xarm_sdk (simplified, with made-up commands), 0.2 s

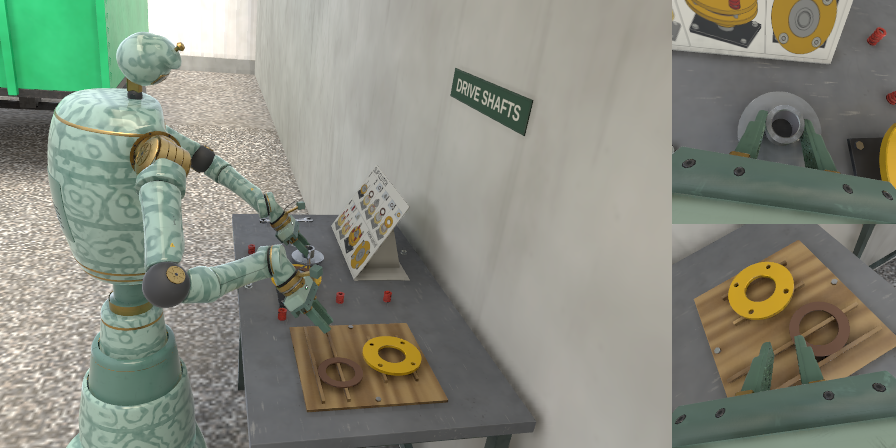R 361 -509 110, 54 -45 -71, -64 -77 1, 27. L 560 -47 58, 60 -36 -71, -52 -85 0, 41. Base. Camera -274 -1474 890, 50 77 -40, 85 -51 10
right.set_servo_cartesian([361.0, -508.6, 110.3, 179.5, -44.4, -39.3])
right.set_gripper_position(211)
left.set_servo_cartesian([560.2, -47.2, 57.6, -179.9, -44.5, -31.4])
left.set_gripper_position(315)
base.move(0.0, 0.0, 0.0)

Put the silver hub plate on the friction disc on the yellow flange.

right.set_servo_cartesian([360.4, -508.4, 110.6, 179.6, -44.4, -39.3])
left.set_servo_cartesian([550.0, -53.8, 104.1, -180.2, -44.9, -37.2])
left.set_gripper_position(234)
